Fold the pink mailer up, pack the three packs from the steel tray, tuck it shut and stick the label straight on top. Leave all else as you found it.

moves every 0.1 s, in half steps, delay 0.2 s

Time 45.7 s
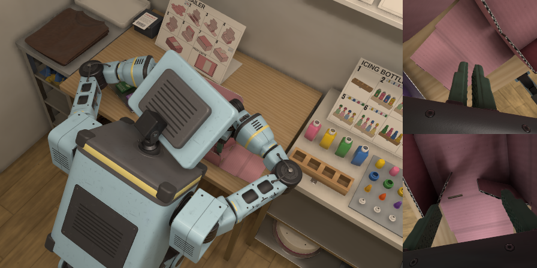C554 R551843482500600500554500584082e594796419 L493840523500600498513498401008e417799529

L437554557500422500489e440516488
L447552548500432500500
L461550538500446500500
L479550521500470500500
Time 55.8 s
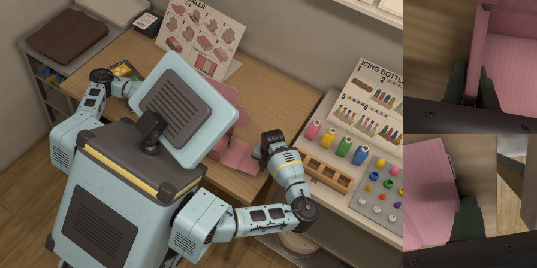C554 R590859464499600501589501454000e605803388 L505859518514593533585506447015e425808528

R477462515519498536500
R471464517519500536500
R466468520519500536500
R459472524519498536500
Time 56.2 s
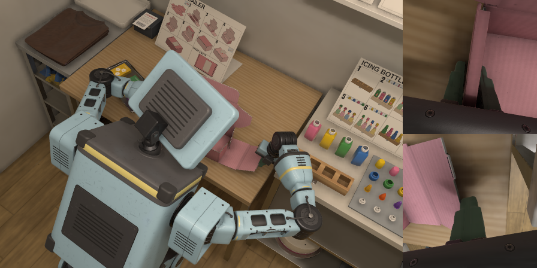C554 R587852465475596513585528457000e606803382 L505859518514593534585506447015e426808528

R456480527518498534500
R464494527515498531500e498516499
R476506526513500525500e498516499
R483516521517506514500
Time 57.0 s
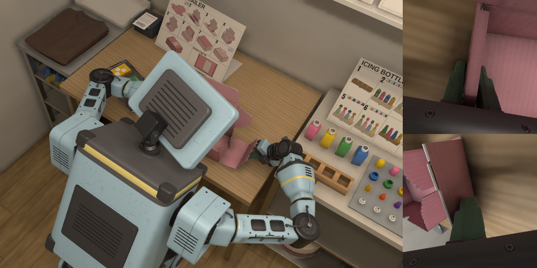C554 R576849473447577536569564466000e605809377 L505859518514593534585506447015e426808528

R488478518507508496500
R478456533514516492500
R467446545517518487500
R458454550515516485540
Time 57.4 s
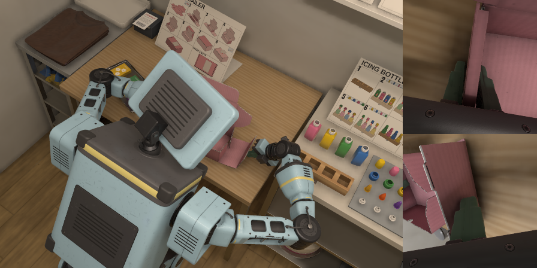C554 R574846475450576542568564465000e605809375 L505859518514593534585506448016e425808528

R461472546508512485500
R469494538504508484540
R465504537500504485530e498492542
R457506537497502488517
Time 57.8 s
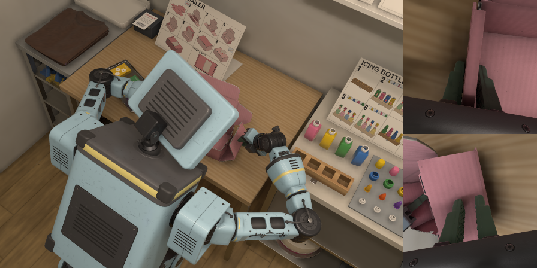C554 R566838484463577552572560463023e606806380 L505859519514593534585506448016e425808528

R456512534497502488500
R462520526496502487496
R474524518493502481500
R484524511489502476495
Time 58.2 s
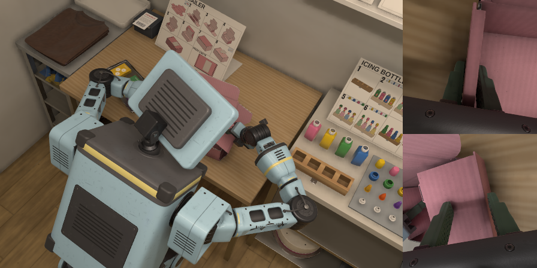C554 R557840490471581552576552461047e604805391 L505859519514593534585506448016e425808528

R492526509487502468500
R497530505485502463500
R499538502482502457500e478480562
R501550502477502455500e472480570
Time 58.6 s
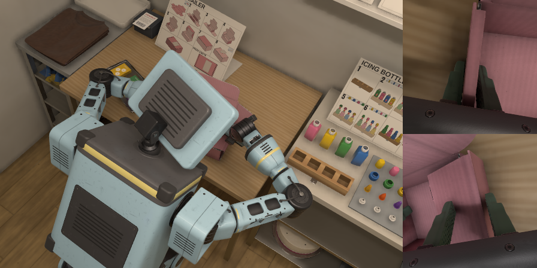C554 R554844492489588546584533457042e602804401 L505859519514593534585506448016e425808528

R508552500473502449500
R513540496474500451491
R512524497
R510514497499500498470
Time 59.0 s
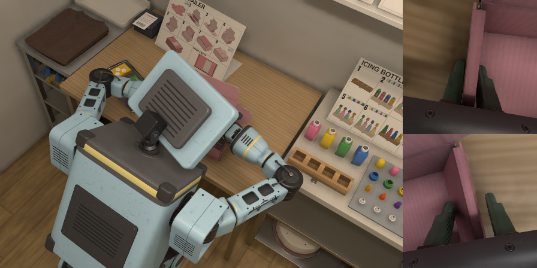C554 R554853492521593532589495454042e596800415 L505859519514593534585506448016e425808528

R510508497508500514500
R513508496510502520490
R508508498506502513494
R506504500501502504485
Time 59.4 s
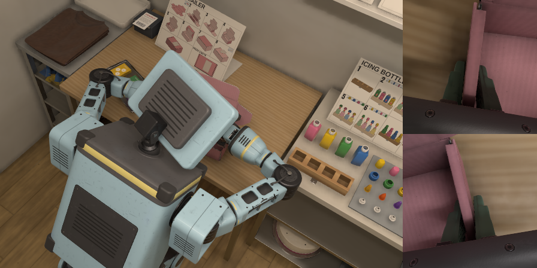C554 R555854491520592533589497455012e595801417 L505859519514593534585506448016e426808528

hold
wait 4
R505514503498502501508
R503526503
R503538503
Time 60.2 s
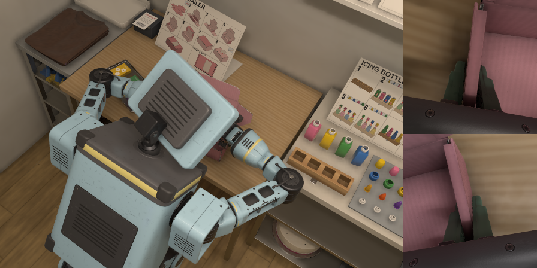C554 R555855491517592534589500455009e596802414 L505859519514593534585506448015e426808528

R502540501
R502534501
R502528501
R502526501
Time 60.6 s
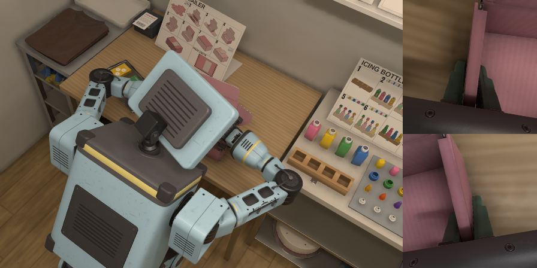C554 R555858492517593534589501455010e596804414 L505859519514593533585506447015e425808528

R502524501499502498514
R504524501498502492505e496500507
R507522502497500488500
hold
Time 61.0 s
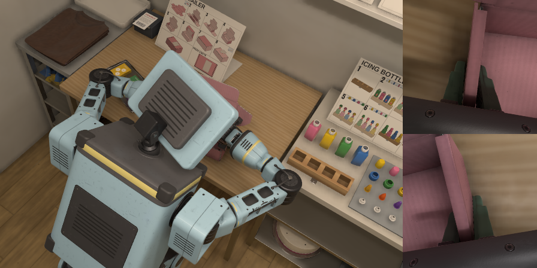C554 R555859491517593532589500455017e596805414 L505859519514593533585506447015e426808528

R501522504501502496500
hold
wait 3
R499508504505502503505 L499508502500492492505
R497490505507502509513 L499490502496484487513
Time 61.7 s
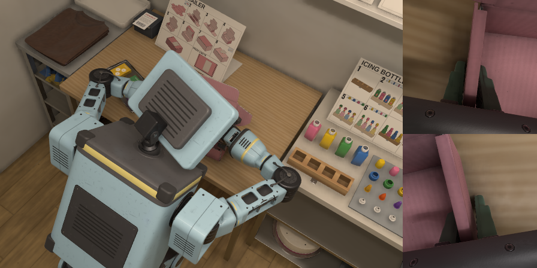C554 R556859491520593530589495455015e595803416 L505859519514593533585506447015e425808528

R497466503500502508500 L498464499493488491500
R494440495490500507511 L496436495488496501516
R495416489478500510500 L489406491476500511500e506450507
R499406484473500514507 L473390493467500516500e498442507
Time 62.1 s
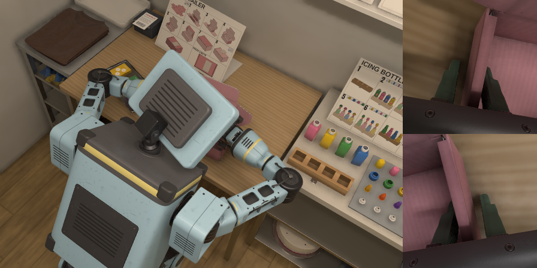C554 R555856491516594531589500454028e596802415 L504856519515594531589501454028e424807528

R518410474475500513500 L434414515476500511500e452456506
R541424463482500511504e516458475 L398458542489502505508e396478499
R562436455488500508500 L383494565496516501500e369494488
R568448453489500505500 L388512580498532501509e366500476
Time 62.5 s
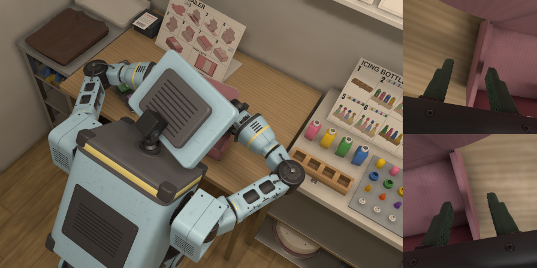C554 R557838488508599514589500454047e596792416 L497836519507599514589500454044e420797529

R545474468 L392524589497540503500
R516490491 L395526592497542503510
L394530595499544502500
L403528588499544502500
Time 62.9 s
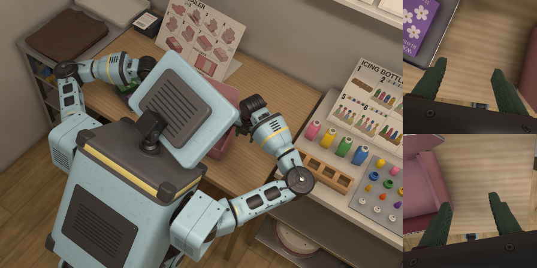C554 R569826479503600507589500454051e600787407 L473837535508599510578500438061e393797525

L440516553501528502500
L480506518
hold
L502500499500500500500
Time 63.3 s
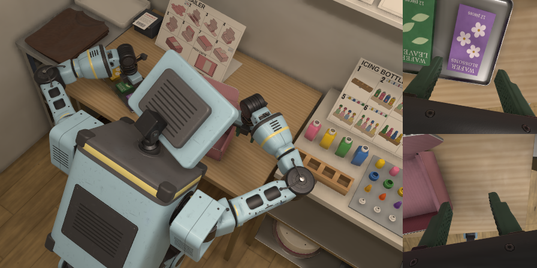C554 R569826479503600507589500454051e600787407 L453843551509599506558500418071e379797518

hold
L500500500
L502506501
L518538513
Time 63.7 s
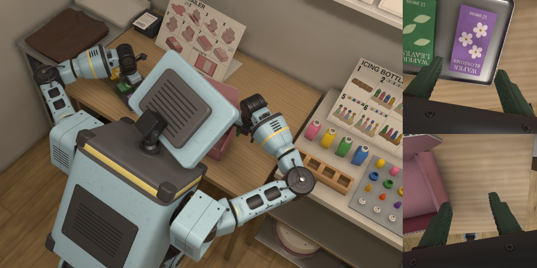C554 R569826479503600507589500454051e600787407 L453843552509599506557500418071e378797518

L532570524e532516516
L526578519500502500500e526520511
L511564509500502500477
L500538500500500500500
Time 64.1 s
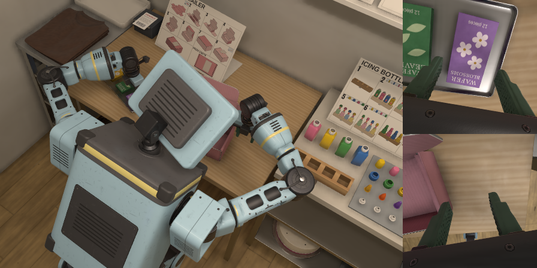C554 R569827479503600507589500454051e600787407 L457851554509599506557500418071e382799520

hold
L500504500
L503496497
R500500500 L515458481
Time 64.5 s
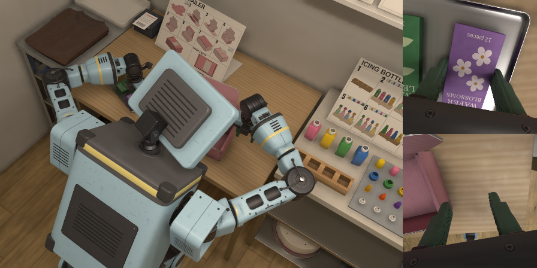C554 R569826479503600507589500454051e600787407 L458859555509599506557500418056e384802520

L534416459500496500490
L552414435500480500500
L566436419500460500500e548484522
L574452410501452502500e568486526
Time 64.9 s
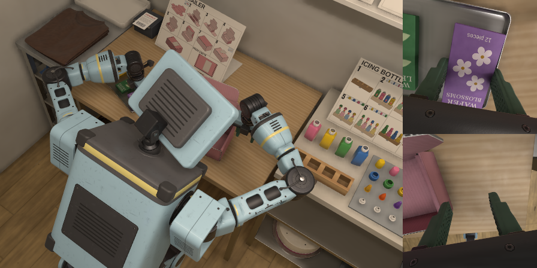C554 R569827479503600507589500454051e600787407 L462850551509599506558500418056e385800521

L577458407499452502500e581490527
L582466410498456501500e596492524
L590474416499462498500e607492519
L602486427500476500500e616496512
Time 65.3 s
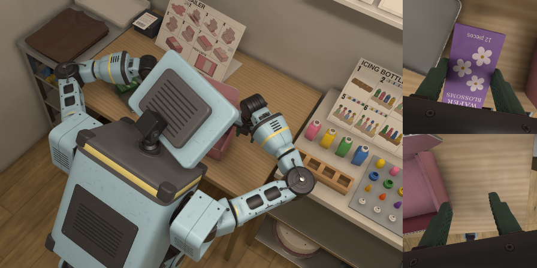C554 R569826479503600507589500454051e600787407 L477838533506599509581501441056e399797526

L609496438e626500503
L616504440e627500493
L616506442e624500481
L617504444e621496472
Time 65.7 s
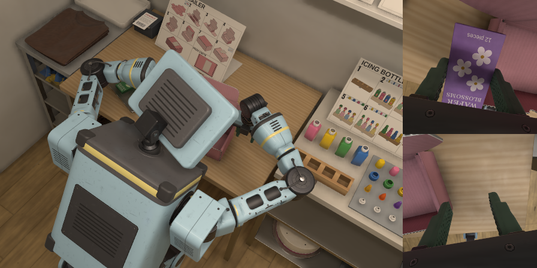C554 R569827479503600507589500454051e600787407 L499835517504599509590501457056e424796529

L607506446e607496467
L567502466
L524502489
L501500502
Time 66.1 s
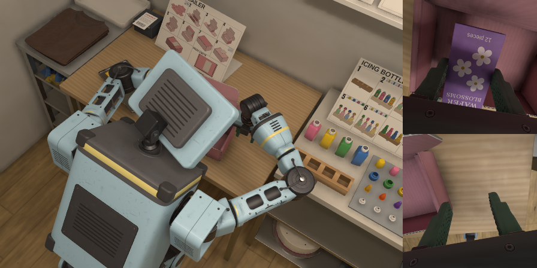C554 R569827479503600506589500454051e600787407 L524836504504600509590501457056e451796524

hold
hold
hold
L508540500
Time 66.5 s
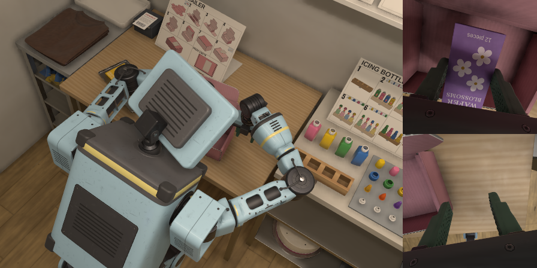C554 R569826479503600507589500454051e600787407 L527836503504599509590500457056e453796523

L514578498
L510594499
L504586501
L500568500
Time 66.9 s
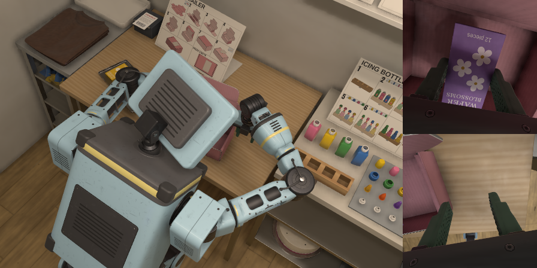C554 R569827479503600507589500454051e600787407 L528844503504600509590500457056e454800522

L500544500499500498516
L500522500
hold
hold
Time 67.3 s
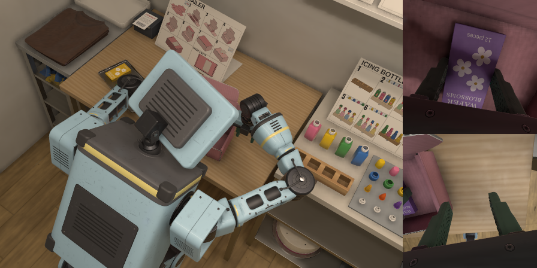C554 R569827479503600507589500454051e600787407 L529859503505599509590500457059e453808521

L498490501e502488501
L496446499e504466505
L494400500e499444511
L479392506
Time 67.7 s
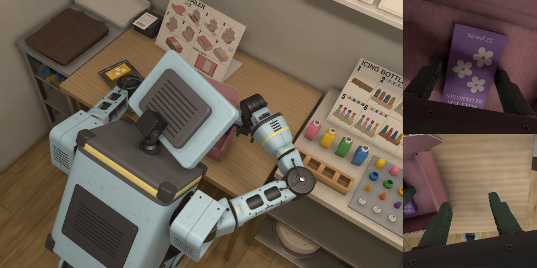C554 R569826479503600507589500454051e600787407 L529859503505599509590500457072e453808521

L461410517
L433444534501500502500
L409472547e406466529
L395488555e385470529
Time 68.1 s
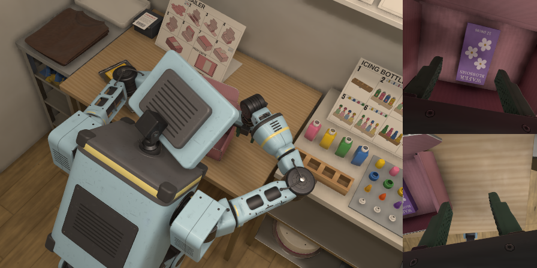C554 R569827479503600507589500454051e600787407 L524839504505599509590499457072e450797524

L389494557e379488520
L388500559e376502509
L392498564e375500499
L397506569500508500500e383504490
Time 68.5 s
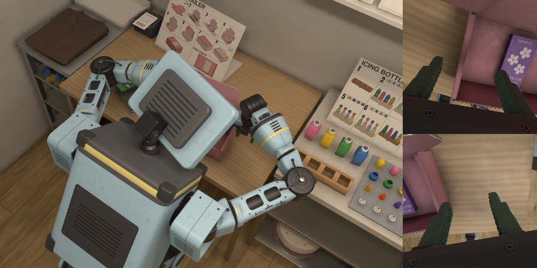C554 R569827479503600506589500454051e600787407 L503835515505599509590500457072e427793529

L403510576498518501500e393506483
L410512584498522501500e404504478
L413514587500524500500e416504474
L413518589502526501500e423502472
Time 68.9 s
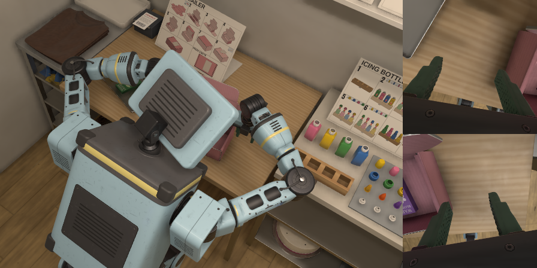C554 R569827479503600507589500454051e600787407 L480835530506599509587499451072e401794527

L413518589502526499500
L413516589500524500500
L413516589500524500500
L415516589502526499500
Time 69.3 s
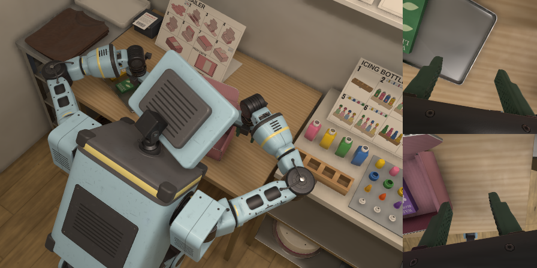C554 R569826479503600507589500454051e600787407 L461839549507599508576499435072e384794521

L420516583502524501500
L448510552501514502500
hold
hold
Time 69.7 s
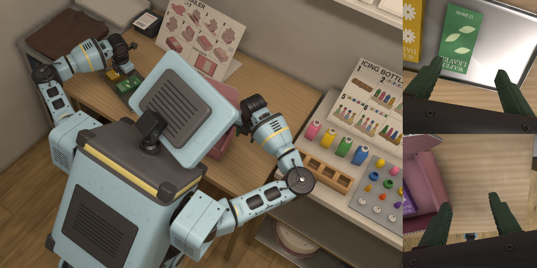C554 R569827479503600507589500454051e600787407 L442843568508599506563499423072e377795517

hold
L500500500
hold
L509520508502502499500
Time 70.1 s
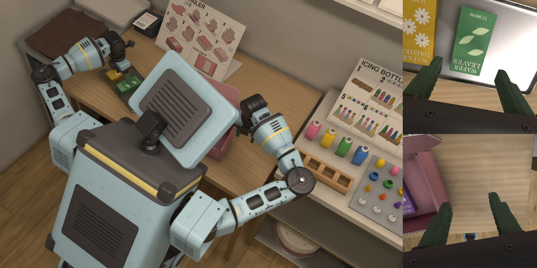C554 R569827479503600507589500454051e600787407 L440843570508599506562500421072e377795517

L524556520e525510514
L529576521
L518572513
L506550505500500500476
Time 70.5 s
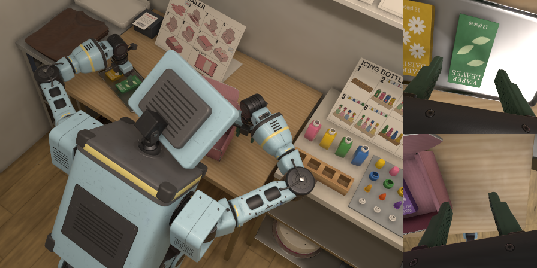C554 R569826479503600507589500454051e600787407 L443851573508599506561500421072e379796518

L498522501
hold
hold
L511474488
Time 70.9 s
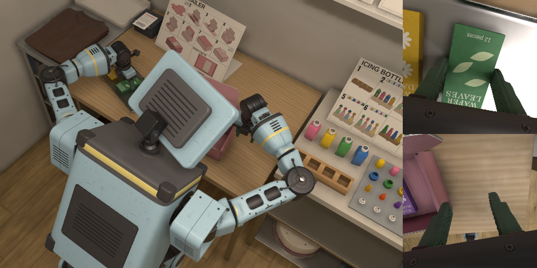C554 R569827479503600507589500454051e600787407 L444859574508599506561500421056e382800520

L528430467
L547412441500492500500
L565434415500480500500e513478509
L580458400498472501500
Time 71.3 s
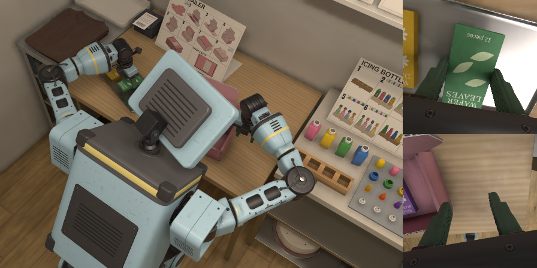C554 R569827479503600507589500454051e600787407 L448850569508599507562500421056e381798520

L585468397498470501500
L586472394498468501500
L586474392498468501500
L588474394500470500500e584490526
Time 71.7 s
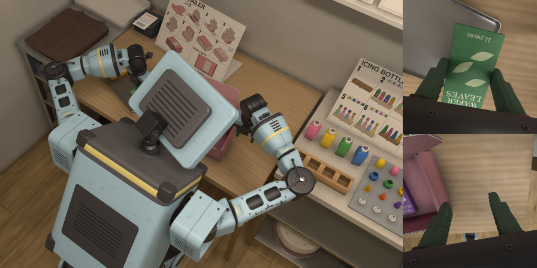C554 R569826479503600507589500454051e600787407 L465840548507599509577500436056e386795522

L592476399500470500500e596488524
L599482409498476501500e612492520
L608494421e624496512
L617500431e632496502
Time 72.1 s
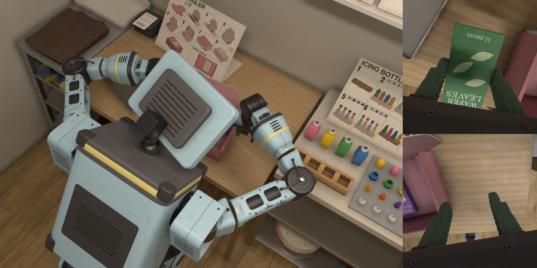C554 R569827479503600507589500454051e600787407 L485835526505599510589500455056e404793528

L623504436e635502490
L626504439501500498500e633502478
L627506441e628496467
L597504453
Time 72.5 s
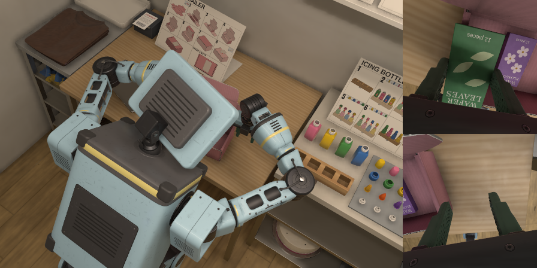C554 R569827479503600506589500454051e600787407 L511835511504600509590500457056e432793529

L547502476
hold
hold
hold
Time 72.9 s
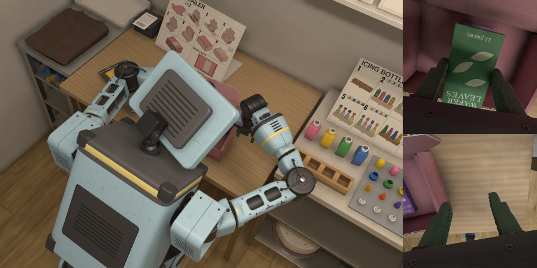C554 R569827479503600507589500454051e600787407 L527836503504599510590500457056e453792523

hold
L506552500
L510600499
L508600498
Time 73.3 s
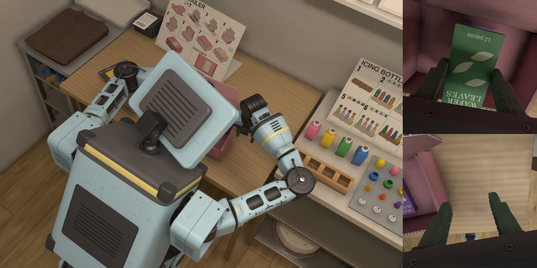C554 R569826479503600507589500454051e600787407 L527837503505599510590499457056e453792523

L504570499500500500516e499530496
L499536498
hold
hold
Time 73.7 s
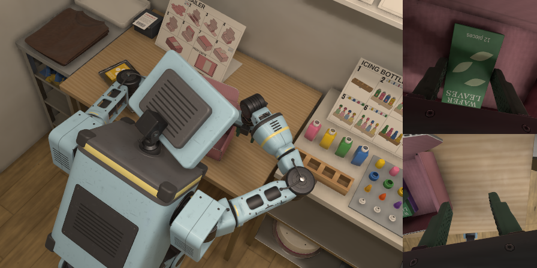C554 R569826479503600507589500454051e600787407 L529856503504599509590500457067e453802522

L500492500
L496446501
L488402503
L466400512
